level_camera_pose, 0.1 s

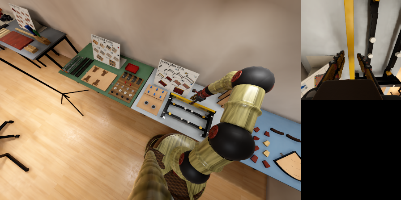R 422 945 401, -14 99 8, -45 1 -90, 45. Base. Camera 1053, 0 92 40, 100 0 0
R606736350486599508455501410045 B500500500

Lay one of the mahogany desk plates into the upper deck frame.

R609728351487599506469502405045
